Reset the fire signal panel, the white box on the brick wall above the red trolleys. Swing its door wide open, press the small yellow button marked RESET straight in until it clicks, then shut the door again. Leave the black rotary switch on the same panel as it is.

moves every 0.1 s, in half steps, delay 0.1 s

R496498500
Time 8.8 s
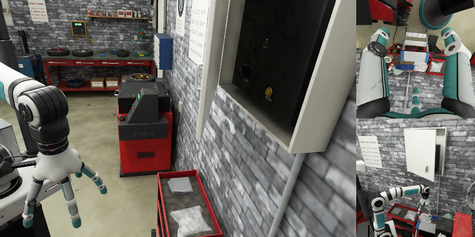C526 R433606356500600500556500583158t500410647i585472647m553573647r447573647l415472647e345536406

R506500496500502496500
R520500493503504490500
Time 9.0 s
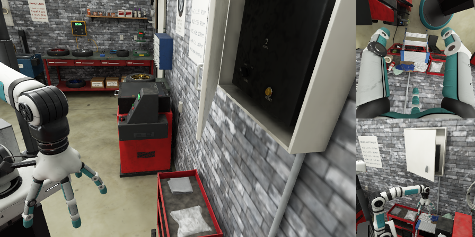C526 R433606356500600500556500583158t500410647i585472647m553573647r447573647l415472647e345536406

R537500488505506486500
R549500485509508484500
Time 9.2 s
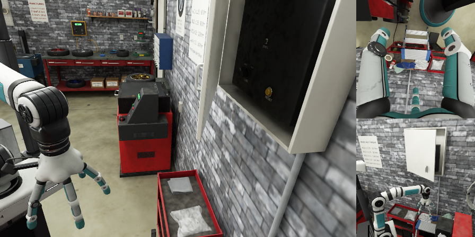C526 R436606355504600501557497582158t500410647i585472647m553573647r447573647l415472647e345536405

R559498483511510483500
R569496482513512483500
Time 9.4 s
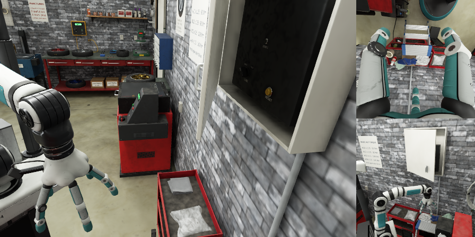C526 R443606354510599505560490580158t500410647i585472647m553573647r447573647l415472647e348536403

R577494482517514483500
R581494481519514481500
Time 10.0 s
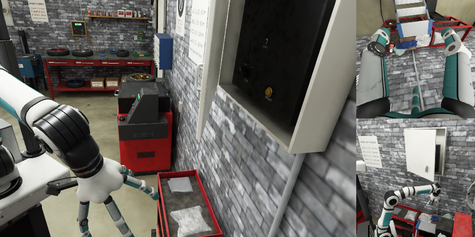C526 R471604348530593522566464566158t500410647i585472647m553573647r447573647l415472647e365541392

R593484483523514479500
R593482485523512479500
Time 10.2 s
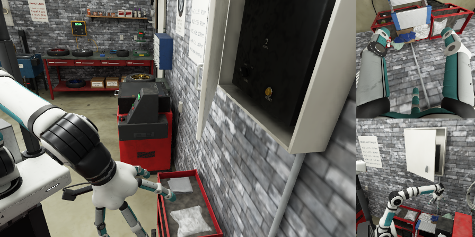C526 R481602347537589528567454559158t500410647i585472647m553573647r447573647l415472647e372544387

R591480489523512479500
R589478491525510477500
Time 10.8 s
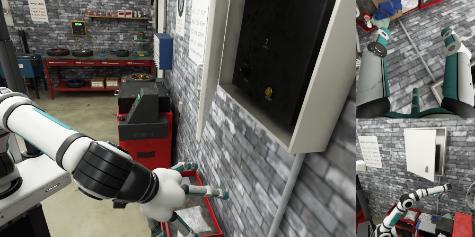C526 R511595345558570543560428536158t500410647i586472647m553573647r447573647l415472647e389557375

R561458518521504481500
R553454525519502481500
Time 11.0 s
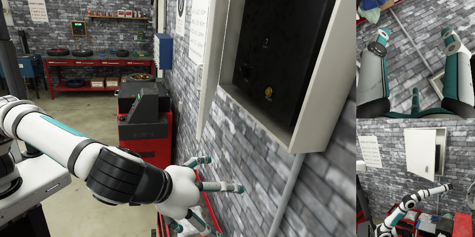C526 R519591347563562547555422529158t500410647i585472647m553573647r447573647l415472647e393561373

R542452530517500483500
R534450534515498485500
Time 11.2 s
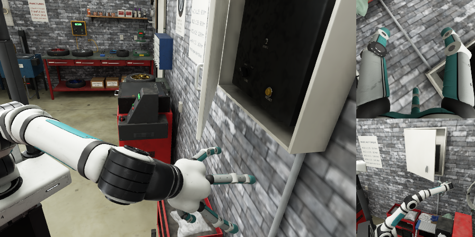C526 R525586349567555551551417523158t500410647i585472647m553573647r447573647l415472647e396564372

R524454531511496487500
R516464527509498488500
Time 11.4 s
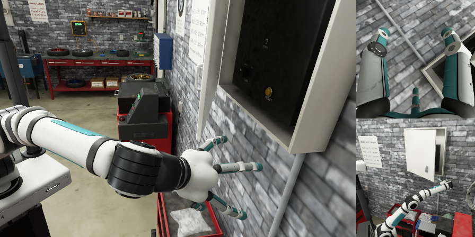C526 R529581353568549554546414520158t500410647i586472647m553573647r447573647l415472647e399567372

R507474518506498492500
R499486510
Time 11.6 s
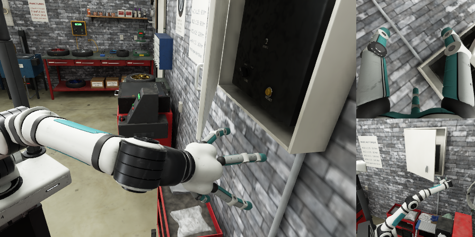C526 R531578356570545556543412518158t500410647i586472647m553573647r447573647l415472647e400568372

hold
hold
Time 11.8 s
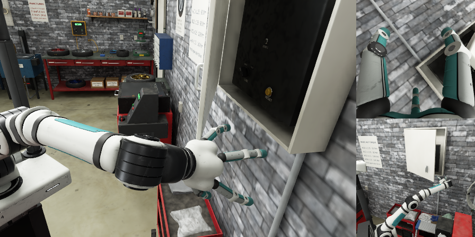C526 R531577357570544556542411517158t500410647i585472647m553573647r447573647l415472647e400568372

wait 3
R492496498
hold
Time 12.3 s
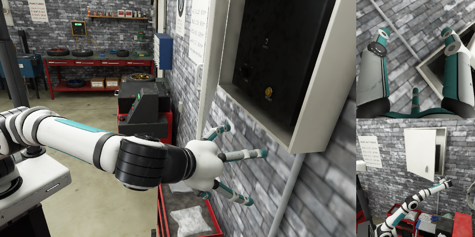C526 R531577357570544556542411517158t500410647i586472647m553573647r447573647l415472647e400568372

R492496500
hold
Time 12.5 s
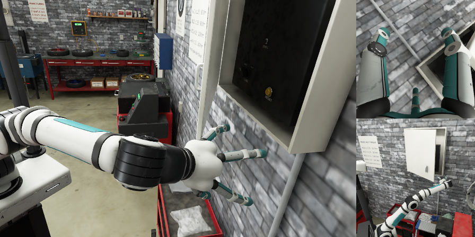C526 R530577357570544556542411517158t500410647i585472647m553573647r447573647l415472647e400568372

hold
R473490512496494498500
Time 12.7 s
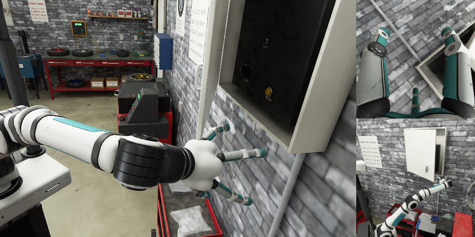C526 R530577357570544556542411517158t500410647i586472647m553573647r447573647l415472647e400567372

R452484525492488498500
R438480534488484497500
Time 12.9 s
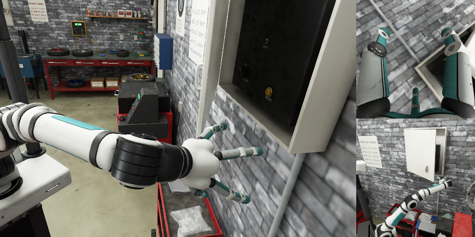C526 R527576358568545558541411520158t500410647i585472647m553573647r447573647l415472647e398566373

R438486538486482497500
R431488548484480497500
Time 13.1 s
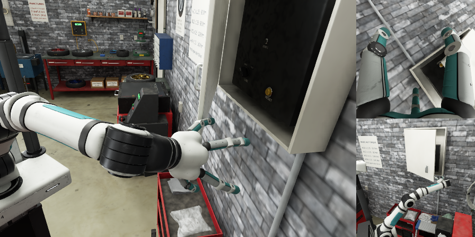C526 R521574362566547560539412526158t500410647i586472647m551573647r447573647l415472647e394560376

R424486560480480497500
R418482569478478495500
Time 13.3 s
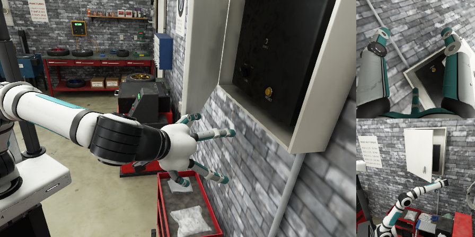C526 R514573368562549561535413534158t500410647i586472647m552573647r447573647l415472647e389555379

R418482573478478495500
R424484574478480495500
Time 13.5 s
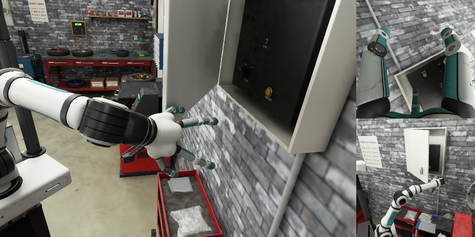C526 R505572376559553562530415544158t500410647i586472647m553573647r447573647l415472647e381548385

R430484576478482495500
R437482579480484495500
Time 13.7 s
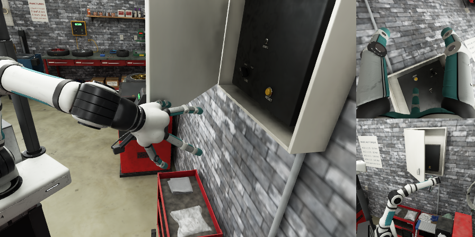C526 R498570384556556561525419552158t500410647i586472647m552573647r447573647l415472647e374544390

R443482579480484495500
R449482579480486495500
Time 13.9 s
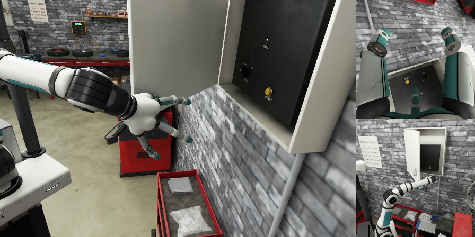C526 R491569392554559560520422560158t500410647i586471646m552572647r447573647l415472647e367540395

R453482583480488495500
R457482584482490493500
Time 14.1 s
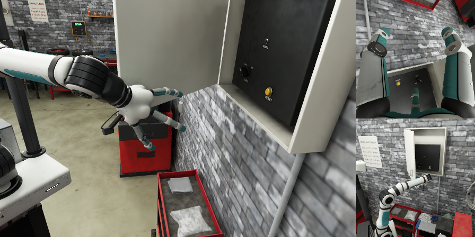C526 R487567401552563558515426566158t500410647i586472646m552572647r447573647l415472647e360538400

R461480584482492493500
R465480582482494493500
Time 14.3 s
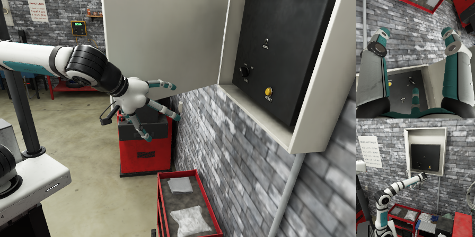C526 R482566410552565555511431571158t500410647i586472646m552572647r447573647l415472647e354537403

R469482584484494493500
R473482585486494491500
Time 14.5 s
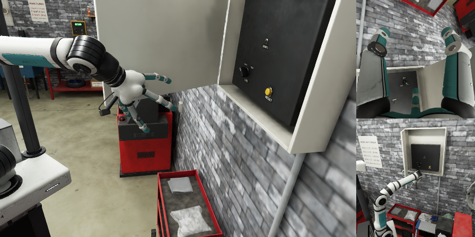C526 R479564419553567552508435576158t500410647i586472646m552572647r447573647l415472647e349536406

R475484583486496491500
R477484581486496491500
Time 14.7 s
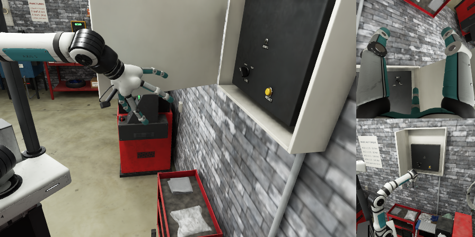C526 R477562428554568550504439579158t500410647i586472646m552572647r447573647l415472647e344536407

R477484581489496489500
R482484575491496489500
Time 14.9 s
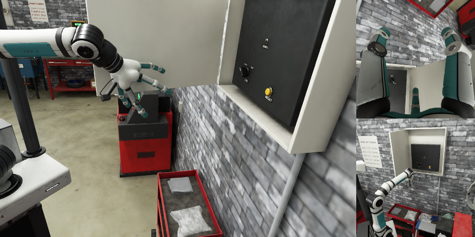C526 R475561437555569547501443582158t500410647i586472646m553572647r447573647l415472647e340536407

R486486567491498489500
R493488558493498490500
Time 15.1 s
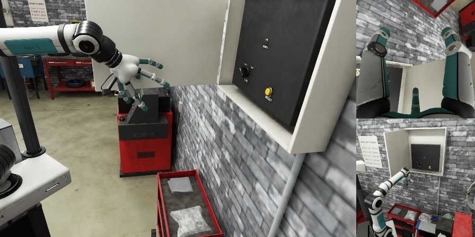C526 R473560445558568545498446584158t500410647i586472646m553572647r447573647l415472647e338536407

R495488550493498490500
R496490540494500492500
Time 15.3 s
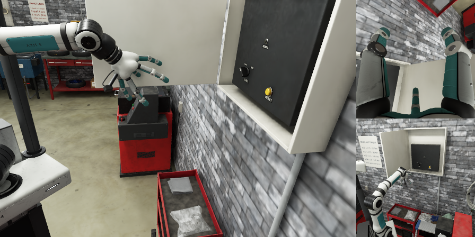C526 R473558451560567543495449586158t500410647i586472646m553573647r447573647l415472647e337536406

R498490532494500492500
R499492524496500492500
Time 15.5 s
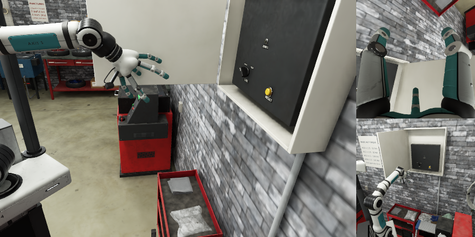C526 R473558456562567541494451587158t500410647i586472646m553573647r447573647l415472647e337536406

R501494516496500494500
R500496508
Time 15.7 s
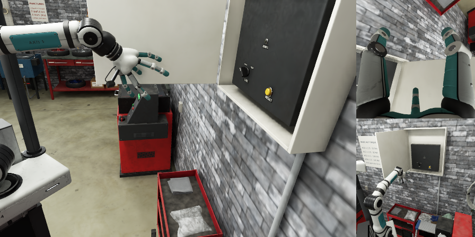C526 R473557458564565540493453588158t500410647i586472646m553573647r447573647l415472647e337536406

hold
hold
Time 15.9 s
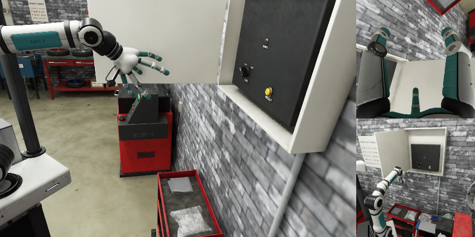C526 R473557459564565540492454588158t500410647i586472646m553573647r447573647l415472647e337536406

hold
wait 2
R498500496
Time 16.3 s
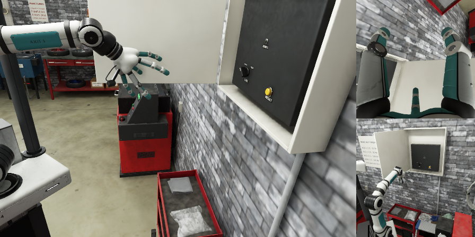C526 R473557459564565540492454588158t500410647i586472646m553573647r447573647l415472647e337536406

hold
hold
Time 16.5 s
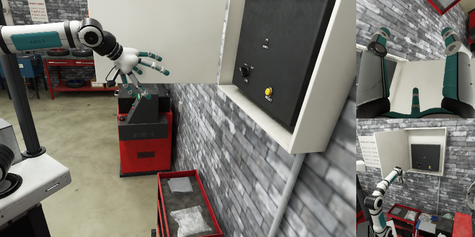C526 R473557459564565540492454588158t500410647i586472646m553573647r447573647l415472647e337536406

hold
Rt500506503i497501502m498498501r502497501l503501501
Rt500534510i482507507m491488506r510488506l514507506
Rt500566508i461516510m477470510r524470510l535516510
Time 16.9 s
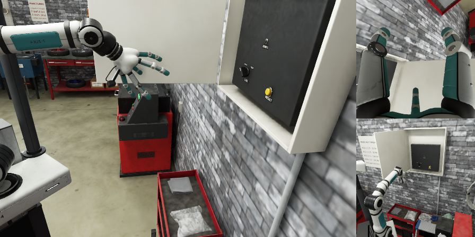C526 R473557459564565540492454588158t500411647i585472647m553572647r448572647l415472647e337536406

Rt500589492i451520508m470460509r531461509l546521509
Rt500582474i455518502m471461504r529464504l543519504
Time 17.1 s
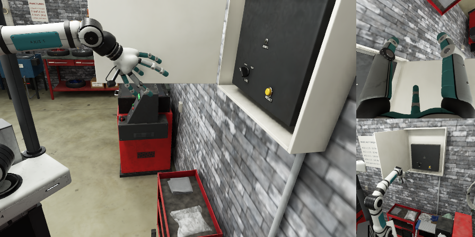C526 R473557459564565540492454588124t500443657i570478653m545562652r456562652l427478652e337536406

Ri472511499m482476500
hold
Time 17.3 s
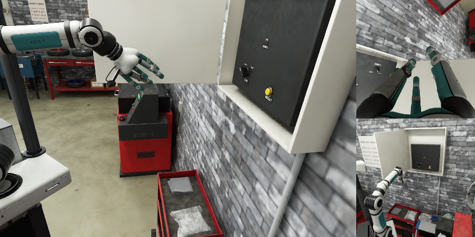C526 R473557459564565540492454588045t500502647i540491657m526537658r476537657l456491658e337536406

Rt500505496i495502499r504494498l507502498
Rt500495504i488502491m495492492r507488490l511501492
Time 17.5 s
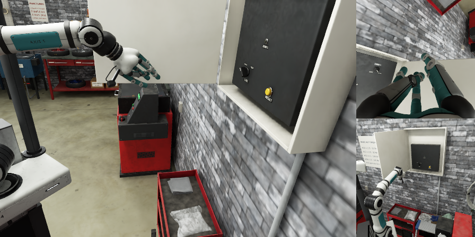C526 R473557459564565540492454588042t500523632i528495656m518526656r484528656l468497656e337536406

Rt500490508i493499476m493490476r503492476l508498476
Rt500481512i500496460m498495459r498499460l502495459
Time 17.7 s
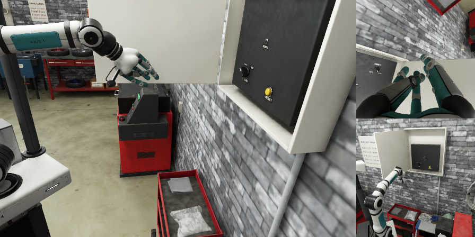C526 R473557459564565540492454588034t500523633i524497654m515523655r487522654l474498654e337536406

Rt500484510i508495465m504505461r495505465l495494463
Rm502507476l492495476
